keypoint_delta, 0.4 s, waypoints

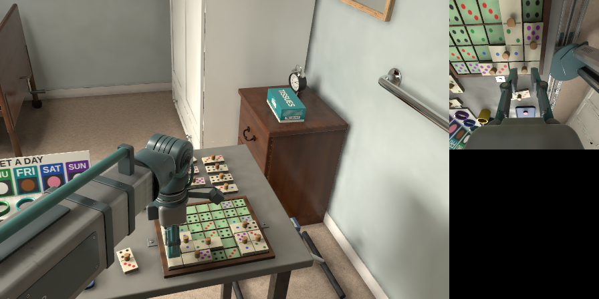R -83 635 606, 0 100 0, 27 0 -96, 26. Base. Camera 1485, 2 54 84, 100 -4 0

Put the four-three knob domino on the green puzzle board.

R423492493494500497508500502 B500500500
